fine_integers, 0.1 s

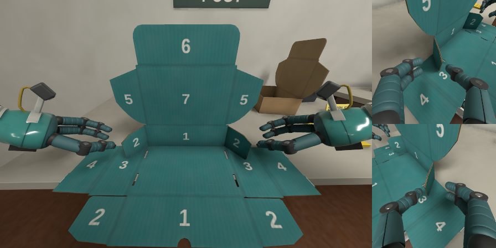R 444 -198 880, 49 67 -56, 81 -59 0, 45, tips 0 -32 145, 12 30 147, -12 31 147. L 443 196 879, 51 -66 -56, -79 -62 1, 45, tips 0 32 145, 12 -30 147, -12 -31 147. Base. Head 0 30. Camera 199 0 1060, 87 0 -50, 0 -100 0
44444,-19765,88024,-21901,-11093,-11591,4499,0,-3158,14526,1151,3011,14652,-1151,3090,14655,44268,19612,87855,22109,-10713,11718,4502,0,3173,14527,1152,-2997,14672,-1151,-3081,14676,0,0,0,-14,5250

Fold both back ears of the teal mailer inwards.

45740,-19846,87369,-20612,-12035,-11317,4499,0,-3164,14523,1151,3077,14642,-1152,3119,14632,45602,19787,87176,20845,-11736,11497,4558,0,3196,14521,1152,-2968,14600,-1152,-3114,14643,-4,-13,0,-24,5248
